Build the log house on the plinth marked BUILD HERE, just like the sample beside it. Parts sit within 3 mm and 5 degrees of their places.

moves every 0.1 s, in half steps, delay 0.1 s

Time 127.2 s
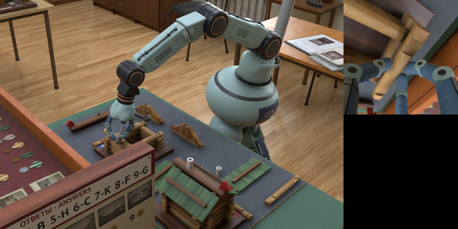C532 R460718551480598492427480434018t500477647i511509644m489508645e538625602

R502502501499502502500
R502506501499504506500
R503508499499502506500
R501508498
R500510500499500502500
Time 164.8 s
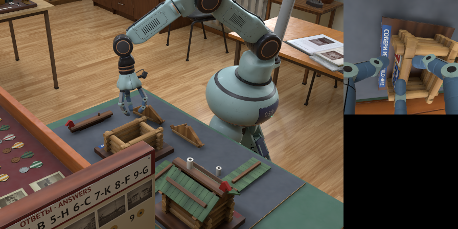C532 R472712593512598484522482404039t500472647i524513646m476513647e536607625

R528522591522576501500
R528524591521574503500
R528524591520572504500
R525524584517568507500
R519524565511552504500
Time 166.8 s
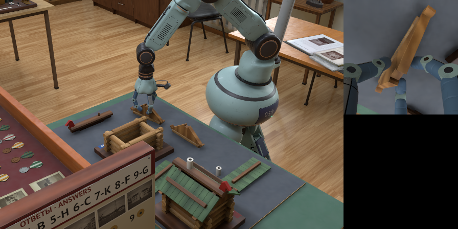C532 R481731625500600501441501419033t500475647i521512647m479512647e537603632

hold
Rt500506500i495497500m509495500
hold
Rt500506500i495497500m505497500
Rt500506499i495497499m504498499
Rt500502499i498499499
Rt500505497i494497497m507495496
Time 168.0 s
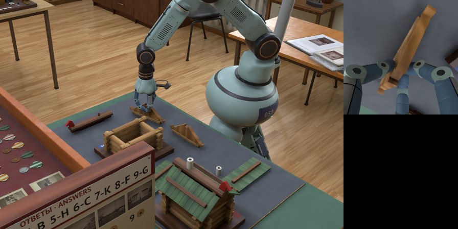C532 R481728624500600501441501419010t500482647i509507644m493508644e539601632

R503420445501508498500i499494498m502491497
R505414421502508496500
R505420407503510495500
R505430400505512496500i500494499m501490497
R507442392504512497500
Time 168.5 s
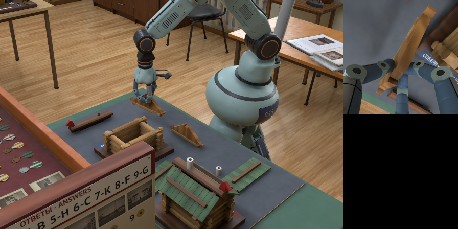C532 R482707605503600504435505424010t500482647i509507644m493507644e549596624

R509462388504512497500
R508484390502512496500
R505508412502510496500t500512494i501494499m500490497
R503526445501506498500
R501526473
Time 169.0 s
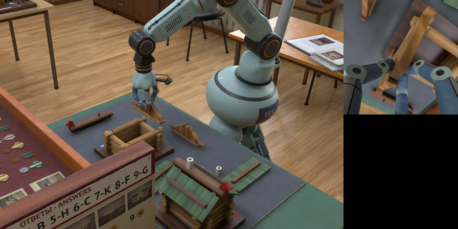C532 R484702578506600507427509432010t500482647i509507644m493507644e548604612

R500512491
Rt500513494i502493499m500490498
hold
hold
R499502502498502499500
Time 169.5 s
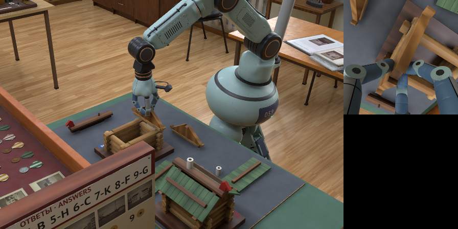C532 R484704576506600507427509432010t500482647i510506644m493506644e547605612

R498506504496502498500
R500510504495502497500
R501510503
R499510502
R500510500
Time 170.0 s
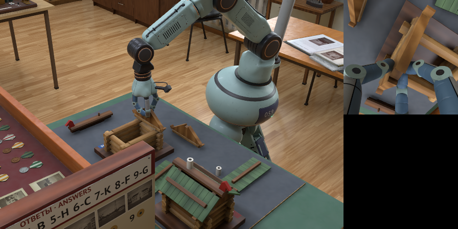C532 R484707576507600504426508433010t500482647i510506644m493506645e546605612

R500508500
R500506500
R500506500
hold
hold
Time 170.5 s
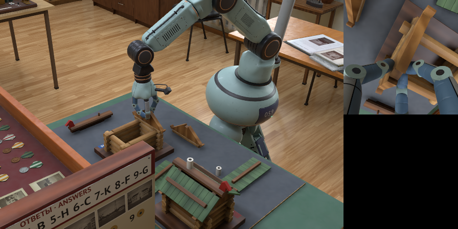C532 R484709576507600504426508433010t500482647i510506644m493506645e546606612

Rt500510495i501497499m500493498
Rt500503499i500498500m500498500
Rt500499500i501500500m499501500
Rt500497500i503501500m497502500
Rt500495500i505502500m495502500
Rt500493499i510505501m487505501
Rt500496500i509504502m489504502
Rt500499500
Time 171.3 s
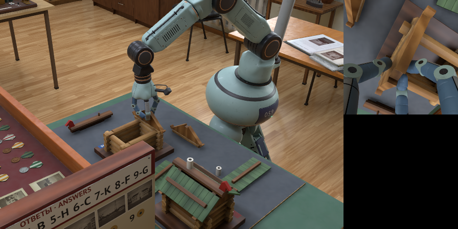C532 R484709576507600504426508433026t500474647i516510644m485510645e546606612

R500496500t500501500m496501501
R500478500i502501501
R500456500t500501500
R504442500
R511440504499500502500
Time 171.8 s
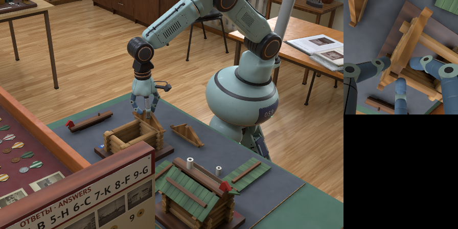C532 R484702576507600504426508433033t500475647i521512646m479512646e548603614

R529462509498500504500
R550494513495500504500
R569530520494500506500
R581554524494500511500
R589566526494498511500
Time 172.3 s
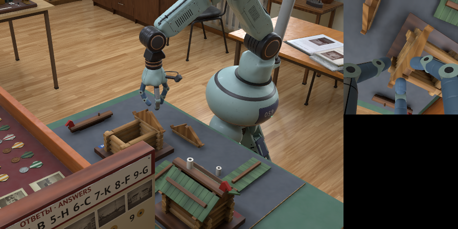C532 R497700580502600500426501433033t500475647i521512646m479512646e561592617

R589568526495498509500
R584568525493500508500
R576564523493500508500
R554550518497500505500
R533534511498500504500
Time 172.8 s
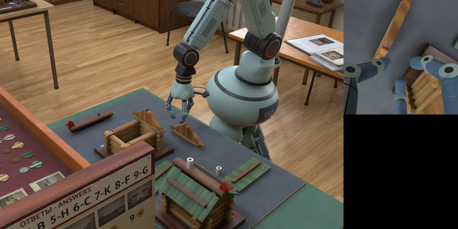C532 R519718586493600494427491432033t500475647i521512646m479512646e570588617

R516518504
hold
hold
hold
R500514500501500498500
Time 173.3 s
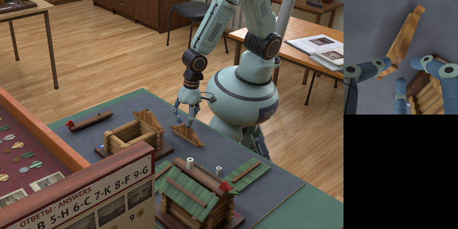C532 R522722587492599493427490432033t500475647i521512646m479512646e570588616

R501526503
R499530502
R500528500
R500524500
R500516500
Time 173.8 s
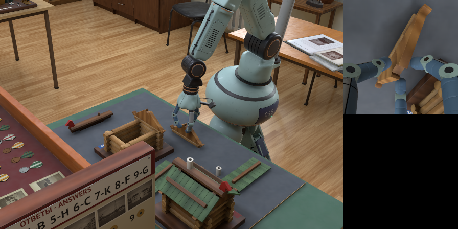C532 R522729588493600494427491432033t500475647i521512646m479512646e565592613

R500510500
R502506501
hold
hold
hold
Rt500511500i491495500m509495500
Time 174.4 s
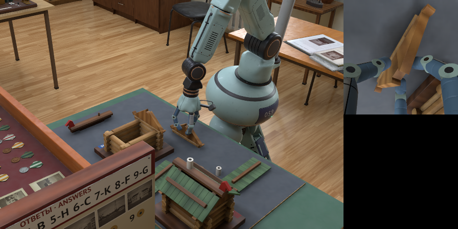C532 R522730588493600494427491432033t500475647i521512646m479512646e565593612

Rt500503499i497498499m503498499
Rt500504500i497498500m503498500
Ri496497500m504497500
Rt500500501i497498500m503498500
Rt500499500i496498500m504498500
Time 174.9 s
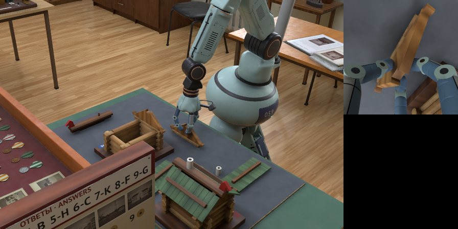C532 R522730588493600494427490432020t500480647i515509647m485509647e565593612

Rt500505498i497498498m503498498
Rt500509496i493496496m507496496
Rt500512495i490494494m510494494
hold
R498486499i494493496m506493496
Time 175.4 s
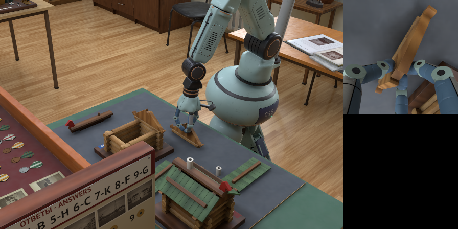C532 R522730588493600494427491432011t500482646i508508644m492508644e565593612

R495464497t500511495i497493497m503493497
R489434492i498494498m502493498
R476406485
R460394478501500498500t500510496i495494497m505494497
R447396471
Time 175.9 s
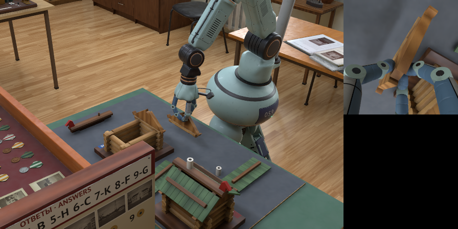C532 R517711584493600494427491432010t500482646i508507644m492507644e572586620

R434402462504500497500
R424412456
R414428453502500496500
R405442448
R398462444501500498500
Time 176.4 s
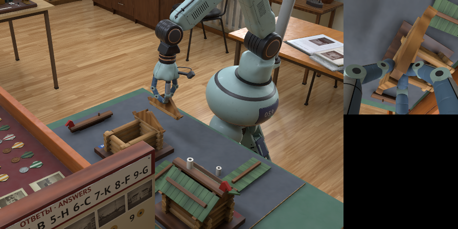C532 R495688573496600496427494432010t500482647i507507644m493507644e564590618

R394482440503500499500
R391506441503500499500
R396530443501500498500
R405552448501500498500
R419570456
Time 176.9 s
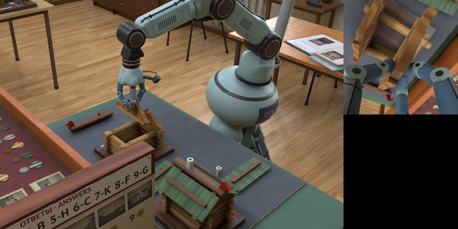C532 R467691557499600499426499432010t500482647i507507644m493507644e539619607

R442574468
R467562482
R485538490
R496516495500500500500
R498504499500500500500
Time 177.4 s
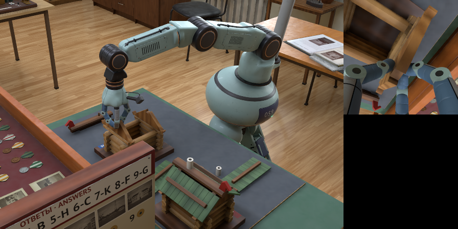C532 R458704553499600500426499432010t500482647i507507644m493507644e530640603

hold
hold
hold
R500500500
R499504502
R501508503498500499500
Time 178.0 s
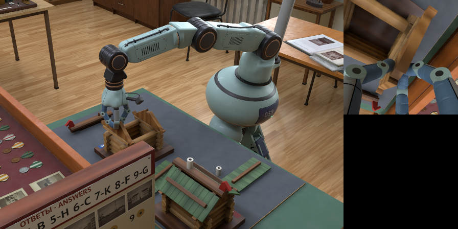C532 R458705553499600499426498432010t500482647i507507644m493507644e530639603

R501510503
R500510500
R500510500
R500510500
R500508500
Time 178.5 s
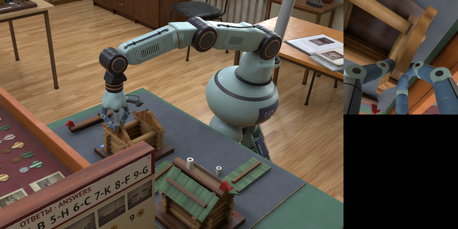C532 R458708553499600499426498432010t500482647i507507644m493507644e530639604

R500506500
R500506500
hold
R498500499
hold
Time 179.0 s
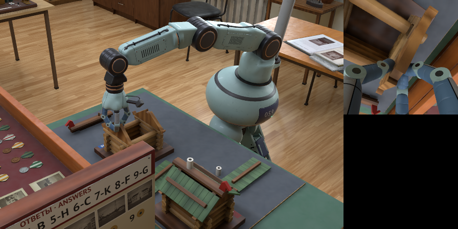C532 R458708553499600498426498432009t500482647i507507643m493507644e530639604

hold
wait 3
R500502500
R502504501
R501506498500502500500
R501508498
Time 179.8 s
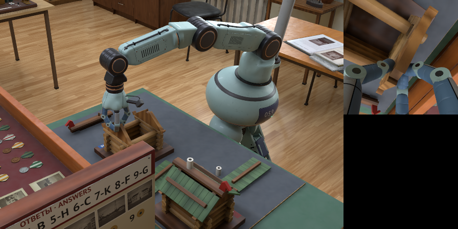C532 R458708553499600498426498433009t500482647i507507643m493507644e530639604

hold
hold
R500502500
R500496500
R500492500
R500492500
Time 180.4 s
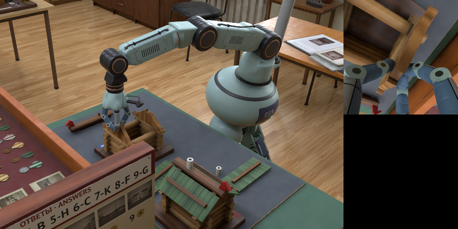C532 R458707553499600499426498433009t500482647i507507643m493507644e530638604

R500494500
Rt500511495i497494497m503493497
hold
hold
R500502500
R500504500499500502500
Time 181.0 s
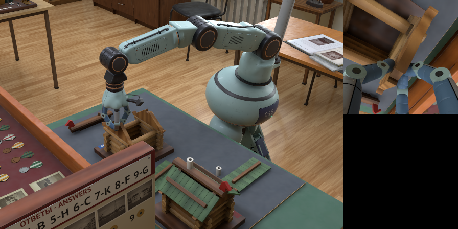C532 R458707553499600499426498433009t500482647i507507643m493507644e530638604

R500506500
R501506498
R501508498
R500508500
hold
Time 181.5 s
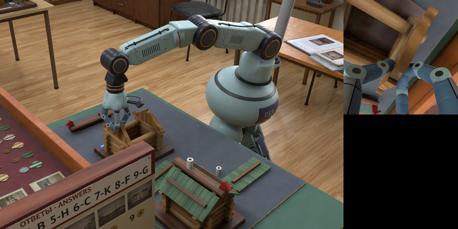C532 R458708553498600498426497433009t500482647i507507643m493507644e530637604

R498500499
hold
Ri498493498
hold
hold
R500502500
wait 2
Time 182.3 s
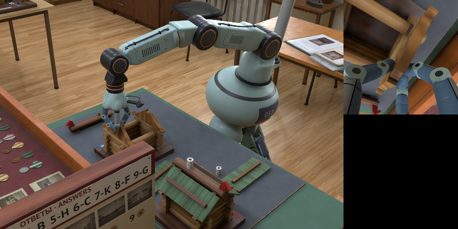C532 R458708553498600498426497433009t500482647i507507643m493507644e530637604

R500504500
R500506500
R500508500
hold
R500506500
hold
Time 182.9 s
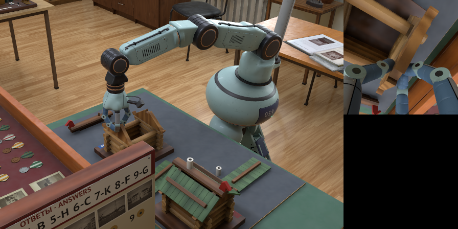C532 R458708553498600498426497433009t500482647i507507643m493507643e530637604

hold
R500500500
R500496500
R500492500
R500490500
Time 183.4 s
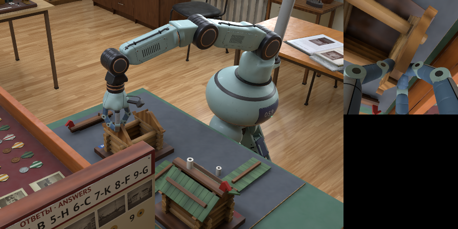C532 R459707553498600498426497433009t500482647i507507644m493507644e531636604

hold
hold
R500498500
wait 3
R500502500
R500506500
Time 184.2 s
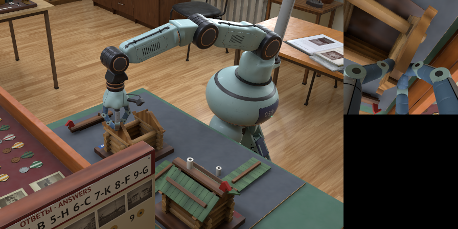C532 R459706553498600498426497433009t500482647i507507644m493507644e531636604

R498508499498500499500
R498508499i498493497m502492497
R499506502
R500506500
R500508500
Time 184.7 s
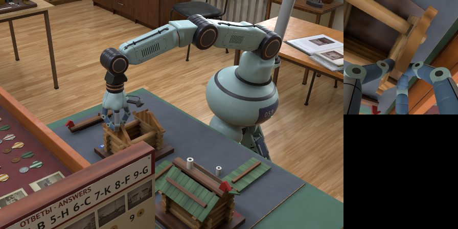C532 R458708553499600497426497433009t500482647i507507643m493507643e530637604

hold
R498500499
hold
hold
hold
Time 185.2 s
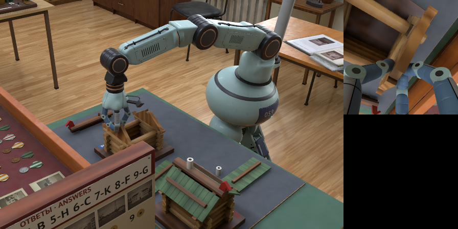C532 R458708553499600497426497433009t500481647i507507643m493507643e530637604

hold
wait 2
R500504500
R500504500502500501500
R500506500
hold
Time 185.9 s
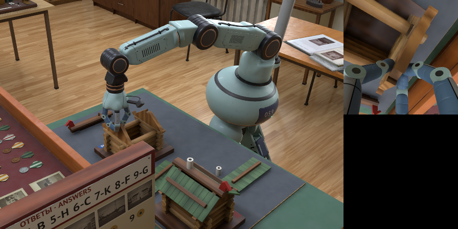C532 R458708553498600498426497433009t500481647i507507643m493507643e530637604

Ri499493498m501493498
R498506499
hold
hold
R500504500
R500500500501500498500
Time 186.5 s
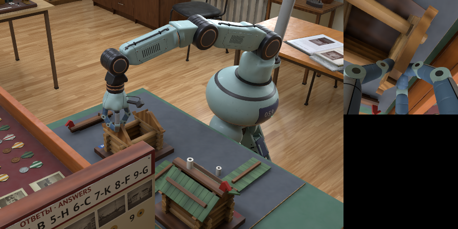C532 R458708553498600498426497433009t500481647i507507643m493507643e530637604

R500498500504500497500
R502500501504500497500
R504502502504500497500
hold
R500502500
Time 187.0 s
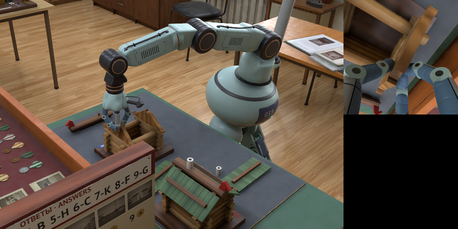C532 R459708553500600501426501433009t500482647i507507643m493507643e529640603

R498504499
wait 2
Rt500510496i499496499m501495499
Rt500504498i500498499m500498499
Rt500499500i501500500m499500500
Rt500497500i503501500m497501500
Rt500495500i505502500m495502500
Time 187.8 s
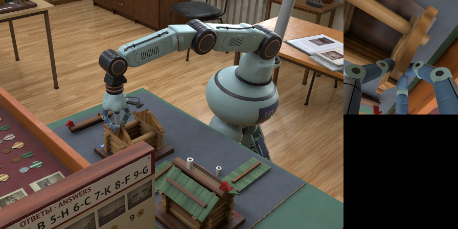C532 R459708553500600501426501433011t500480647i507507643m492507643e529641603

Rt500488500i516508502m484508502
Rt500490500i515507503m485507503
Rt500495499i512505502m488505502
Ri506502501m494502501
Rt500501500i503501501
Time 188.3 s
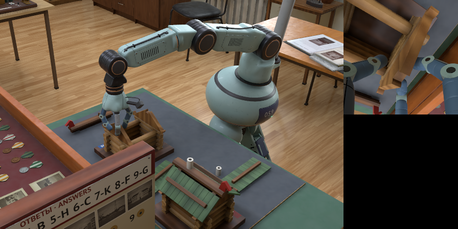C532 R459709553500600501426501433041t500469646i523514646m476515646e529641603

hold
hold
R500498500i501500500m499500500
R500480500
R502458501
R507444499500496500500
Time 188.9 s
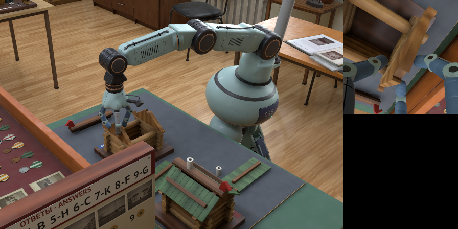C532 R459704553500600501426501433044t500470647i526515646m474515646e529640603

R518444496500492500500
R546462491500482500500
R574482486500470500500
R599502481500460500500
R612520479500454500500
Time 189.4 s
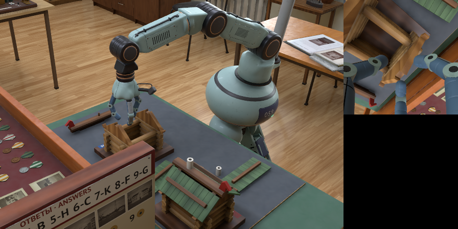C532 R474696550500600500442500418044t500470647i526515646m474515646e542619602

R616530479501452498500
R616536479501452498500
R615538481501454498500
R613538480500454500500
R613540480500454500500
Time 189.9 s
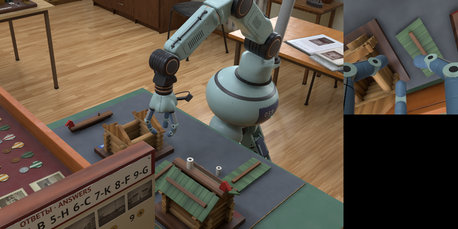C532 R506706545499600500484500401044t500470647i526515646m474515646e561605600

R613542480501454498500
R613542480501454498500
R613540480501454498500
R613540480500456500500
R614540478500456500500
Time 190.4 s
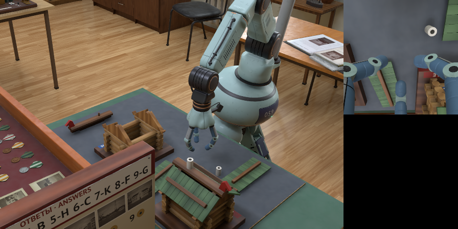C532 R537717539499600501528501404044t500470647i526515646m474515646e576601595

R613540480501456498500
R613540482501456498500
R611538481501458498500
R601534482499462497500
R580530487498472499500
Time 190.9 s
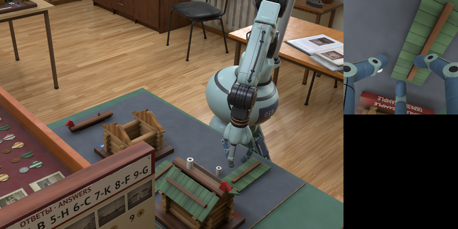C532 R567728534499600501564501423044t500470647i526515646m474515646e590603590

R555526491500482500500
R528514495501490498500
hold
hold
hold
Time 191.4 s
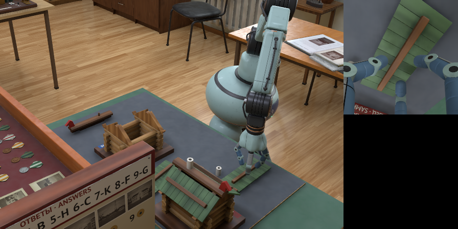C532 R575731533500600501571501429044t500470647i526515646m474515646e594605588

hold
R500510500499500502500t500505500i496498500m503498500
R500518500
R500520500t500505500i496498500m503498500
R500520500t500503500i496498500m503498500
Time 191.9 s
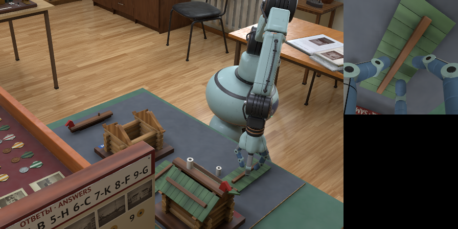C532 R575734533499600501570501429036t500475647i523513646m477513646e594606586

R500516500i499499500m501499500
R500510500t500505498i494496498m505497498
R500506500t500502500i498499500m501499500
R500504500t500504498i494497498m505497498
Rt500500501i500499500m500500501
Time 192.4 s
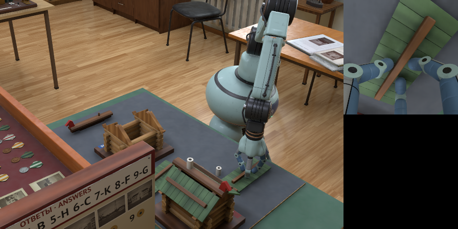C532 R575737533499600501570501429027t500479646i518511646m480511645e593608585

Rt500498501i502501501
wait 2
Rt500505500i497498500m503498500
hold
Rt500505500i496498500m504498500
Rt500501500i496498500m504498500
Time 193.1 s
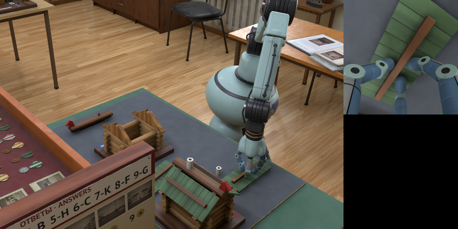C532 R575737533499600501570501429022t500482647i517509646m483510646e593608585

Rt500499500i496498500
Rt500501500i500499500m500499500
Rt500506498i496497498m504498498
Rt500509496i492495495m508495495
R497498501t500511495i489493493m511494494
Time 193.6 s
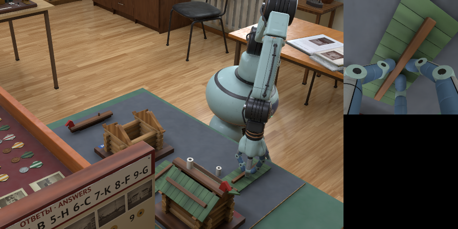C532 R575737533499600501570501429016t500483647i513508646m486509646e593608585

R493476501i491493495m508494496
R483450502503502504500i495493497m504494498
R461424508508502507500i495494497m504495497
R439408512510500510500
R419412515514500512500
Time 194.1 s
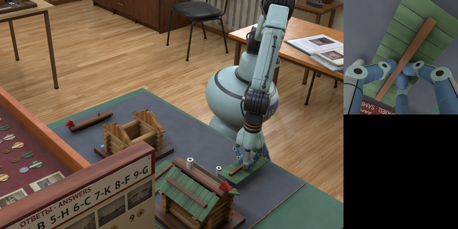C532 R569724534496600504570506429009t500484646i508507644m492508643e592601592

R406422517517502514500
R396432519520502518500
R391442520521500520500
R386454522521500520500
R383464523522502519500
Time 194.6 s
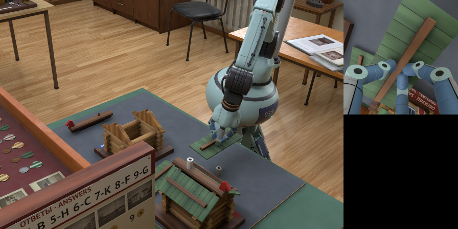C532 R541705540481596520567528431009t500484646i507508643m493508643e584600594

R380474523522502519500
R375482525521500520500
R375492525520500522500
R377500524521500520500
R380510523519500519500
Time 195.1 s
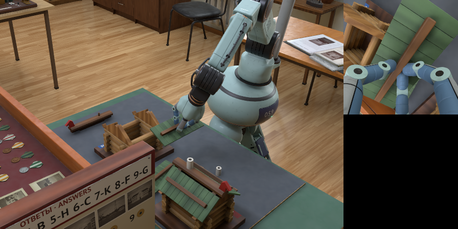C532 R507699547465586538559552438009t500484646i507508643m493508643e569611589

R389518524517500519500
R416524520513500514500
R448526512507500508500
R477516505
R495506502501498503500
